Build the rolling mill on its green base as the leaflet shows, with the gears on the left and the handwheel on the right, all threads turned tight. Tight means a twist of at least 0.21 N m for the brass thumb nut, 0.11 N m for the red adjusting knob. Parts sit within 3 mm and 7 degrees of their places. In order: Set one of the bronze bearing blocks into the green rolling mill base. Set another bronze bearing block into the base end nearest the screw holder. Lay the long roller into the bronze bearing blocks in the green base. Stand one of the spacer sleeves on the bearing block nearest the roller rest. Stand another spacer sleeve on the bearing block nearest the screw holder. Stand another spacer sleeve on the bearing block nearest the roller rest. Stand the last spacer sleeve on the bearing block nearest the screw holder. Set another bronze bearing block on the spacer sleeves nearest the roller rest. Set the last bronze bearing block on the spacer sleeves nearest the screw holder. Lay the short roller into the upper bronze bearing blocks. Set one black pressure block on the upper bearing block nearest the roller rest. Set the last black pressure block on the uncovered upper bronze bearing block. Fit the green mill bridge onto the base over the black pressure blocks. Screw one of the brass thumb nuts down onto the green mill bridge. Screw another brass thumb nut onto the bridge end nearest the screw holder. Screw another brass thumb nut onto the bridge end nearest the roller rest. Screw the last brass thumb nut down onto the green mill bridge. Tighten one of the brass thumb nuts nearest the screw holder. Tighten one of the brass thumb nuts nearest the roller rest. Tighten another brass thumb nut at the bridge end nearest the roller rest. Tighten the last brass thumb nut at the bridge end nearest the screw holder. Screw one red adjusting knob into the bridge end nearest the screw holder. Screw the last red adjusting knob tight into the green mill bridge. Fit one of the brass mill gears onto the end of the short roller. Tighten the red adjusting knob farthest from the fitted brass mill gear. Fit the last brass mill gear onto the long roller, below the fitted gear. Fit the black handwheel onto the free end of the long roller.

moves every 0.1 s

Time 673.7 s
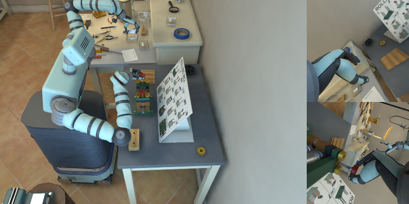C549 R483725499583548529467501594017t514518605i513558605m505538553e461729398 L465704577500600501401500486048t513491604i517431606m504430605e372674597

hold
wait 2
R498499498
R498500498
R499501499
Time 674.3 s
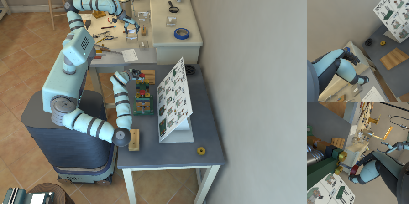C549 R483726499583548529466501594017t514518605i513558605m505538553e461730398 L465704577500600501401500486048t513491604i517431606m504430605e372674597

R499501499
R498501499
R499501499
R500502499
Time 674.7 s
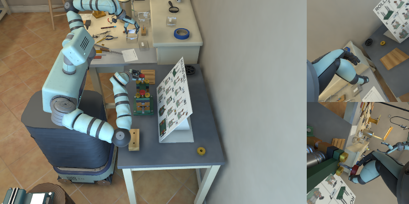C549 R483727499583548529466501594017t514518605i513558605m505538553e461731398 L465704577500600501401500486048t513491604i517431606m504430605e372674597

hold
R498499499t500519495i502480494
hold
hold
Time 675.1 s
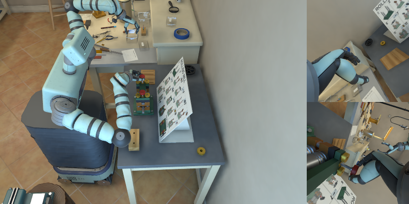C549 R483728499583548529466501594017t513518605i512557605m505538553e461731398 L465704577500600501401500486048t513491604i517431606m504430605e372674597

hold
R499500499t501518495i503482494
R499501499t501516496i503483495
R499502499t501515497i503485496
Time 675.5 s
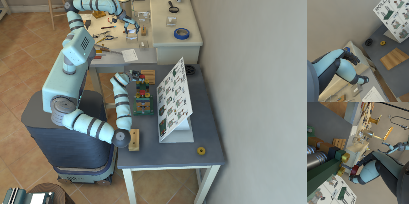C549 R483728499583548529466501594017t513518604i512557605m505538553e461732398 L465704577500600501401500486048t513491604i517431606m504430605e372674597

R499503499t500514497i502486496
R499503499i502487496
R499502500500502500500t500513497
R498501502500515500500i502488497
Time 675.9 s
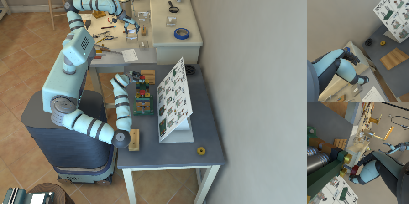C549 R483730499583548529467501594017t513518605i513558605m505538553e460733398 L465704577500600501401500486048t513491604i517431606m504430605e372674597

R498500503500529500500t501512498e512497538
R499499503500536500500
R499499503500537500500
R500498503500537500500t503511498
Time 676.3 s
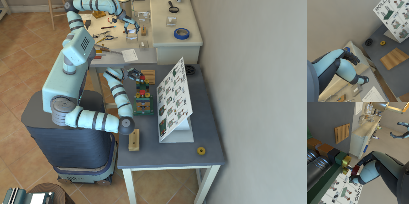C549 R483730499586548485516501599017t511518605i513558605m505538553e465730418 L465704578500600501401500486048t513491604i517431606m504430605e372674597

R500498503500535500500e499503557
R499498502500521499500
hold
hold
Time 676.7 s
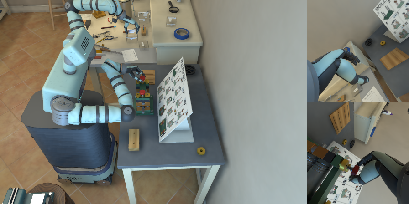C549 R484730499577548458547501588017t512518605i513557605m505538553e465731433 L465705577500600501401500486048t513491604i517431606m504430605e372674597

hold
Rt502509498i501492498
R498498499501501500500t500503500i500497500
R498498499501501501500t500499500i500501500
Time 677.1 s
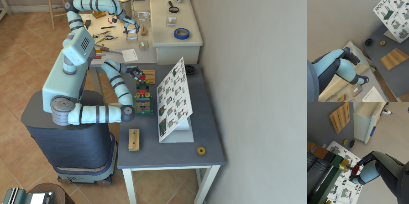C549 R484730499577548458547501588018t512517605i513558606m505538553e465731433 L465704577500600501401500486048t513491604i517431606m504430605e372674597

R498497499502500504500t500499500i500501500
R499495498509500517500t500498500i500502500e503490491
R500493497517500531500t500498500i500502500e503487484
R501492496521500538500t500495500i500506500m500500501e501499484 L499498499
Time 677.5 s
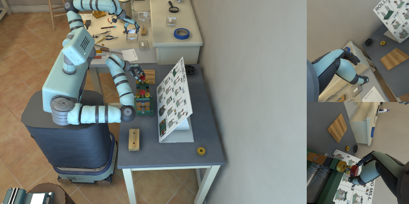C549 R483730499556577469547501588022t512514605i513561606m505538553e466728430 L465704578500600500401500486048t513491604i517431606m504430605e372674597

R502494495522500540500t501496500i500507500m500499505e499511486
R503495495522500540500t501498500i500505500m500498506e498517488
R504496495521500537500m500499506e497518491
R503497497513500522500m500500505
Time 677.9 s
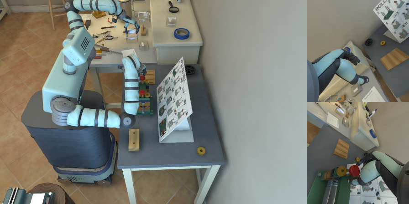C549 R483729498507600496547501588027t513512605i513566606m505536559e465733424 L465705578500600500401500486048t513491604i517431606m504430605e372674597

R500498498504500507500
hold
hold
R496501513500501499500t500498500i500503500m500500501
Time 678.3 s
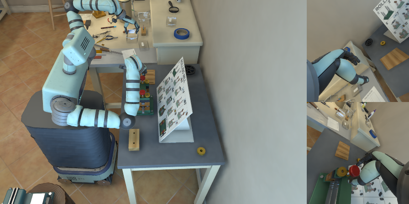C549 R483729498500600499547500588027t513512605i513566606m505536562e465734424 L465704578500600500401500486048t513491604i517431606m504430605e372674597

R495503526t500494500i500506500
R501501527
R509500521
R515499511e500495508
